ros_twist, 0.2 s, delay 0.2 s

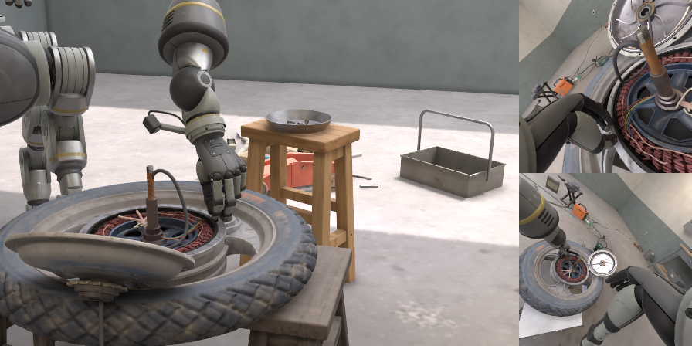R 427 64 646, 0 0 -100, 100 0 0, 81, tips 13 -10 103, 18 89 104, 3 90 105, -11 90 102, -24 88 86. L 700 279 330, -1 1 -100, -100 -4 1, 13, tips 13 -26 104, 20 -52 105, 6 -52 105, -9 -34 55, -18 -33 49. Camera 1586 -135 713, -83 46 -31, 49 87 0

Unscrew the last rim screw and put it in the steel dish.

right_twist: {linear: {x: 0.000, y: 0.000, z: 0.000}, angular: {x: 0.00, y: 0.00, z: 0.00}}
right_gripper: {position: 0.081}
right_thumb: {thumb_x: 0.000, thumb_y: 0.000, thumb_z: 0.000}
right_index: {index_x: 0.000, index_y: 0.000, index_z: 0.000}
right_middle: {middle_x: 0.000, middle_y: 0.000, middle_z: 0.000}
right_ring: {ring_x: 0.000, ring_y: 0.000, ring_z: 0.000}
right_little: {little_x: 0.000, little_y: 0.000, little_z: 0.000}
left_twist: {linear: {x: 0.002, y: 0.010, z: 0.001}, angular: {x: 0.00, y: -0.02, z: -1.43}}
left_gripper: {position: 0.013}
left_thumb: {thumb_x: 0.000, thumb_y: 0.000, thumb_z: 0.000}
left_index: {index_x: 0.000, index_y: 0.000, index_z: 0.000}
left_middle: {middle_x: 0.000, middle_y: 0.000, middle_z: 0.000}
left_ring: {ring_x: 0.000, ring_y: 0.000, ring_z: 0.000}
left_little: {little_x: 0.000, little_y: 0.000, little_z: 0.000}
